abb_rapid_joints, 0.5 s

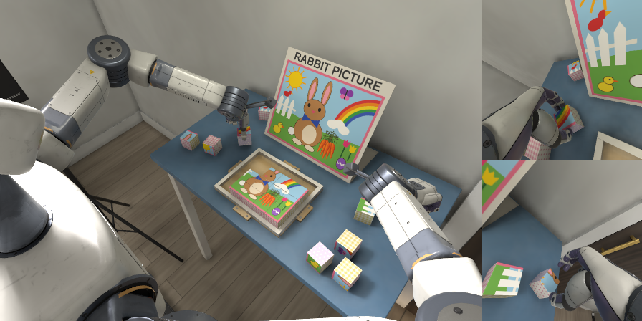R joints 106 50 -124 95 48 -57 72, 657 -350 928, 8 -24 -97, 98 -18 13, 54, tips 15 12 124, 24 81 125, 6 81 125, -10 40 66, -21 39 60. L joints 103 26 -120 90 66 -79 116, 632 186 913, 0 0 -100, -69 -73 0, 40, tips 15 -19 124, 23 -74 125, 6 -74 125, -10 -41 57, -22 -41 52. Torso joints 670. Base. Camera 127 -376 1588, 44 52 -73, 69 -72 -10
T_ROB_R: MoveAbsJ [106.2,50.0,-124.2,94.8,48.3,-56.6,71.9], vmax, fine, tool0;
T_ROB_R: g_MoveTo 53.8;
T_ROB_R: Set_thumb [15.1,12.3,124.3];
T_ROB_R: Set_index [24.0,80.9,125.4];
T_ROB_R: Set_middle [6.2,81.4,125.4];
T_ROB_R: Set_ring [-9.8,40.0,66.2];
T_ROB_R: Set_little [-21.4,38.6,59.6];
T_ROB_L: MoveAbsJ [103.2,26.3,-120.0,90.2,66.5,-79.5,115.8], vmax, fine, tool0;
T_ROB_L: g_MoveTo 39.8;
T_ROB_L: Set_thumb [14.9,-19.3,124.3];
T_ROB_L: Set_index [23.5,-74.1,125.1];
T_ROB_L: Set_middle [6.4,-74.1,125.1];
T_ROB_L: Set_ring [-9.7,-41.0,57.3];
T_ROB_L: Set_little [-21.6,-41.4,51.7];
Set_torso [669.6];
Set_base [0.0,0.0,0.0];

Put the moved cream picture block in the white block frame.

T_ROB_R: MoveAbsJ [105.2,57.6,-121.1,87.3,84.2,-32.7,11.9], vmax, fine, tool0;
T_ROB_R: Set_thumb [15.2,11.3,124.3];
T_ROB_R: Set_index [24.0,80.7,125.4];
T_ROB_R: Set_middle [6.2,81.3,125.4];
T_ROB_R: Set_ring [-9.8,39.9,66.2];
T_ROB_R: Set_little [-21.2,38.6,59.6];
T_ROB_L: MoveAbsJ [106.0,33.3,-122.4,96.8,60.4,-64.3,97.2], vmax, fine, tool0;
T_ROB_L: g_MoveTo 25.2;
T_ROB_L: Set_thumb [16.2,-39.6,120.1];
T_ROB_L: Set_index [22.5,-63.8,123.3];
T_ROB_L: Set_middle [6.0,-63.8,122.2];
T_ROB_L: Set_ring [-10.6,-42.4,56.0];
T_ROB_L: Set_little [-21.3,-41.3,51.6];
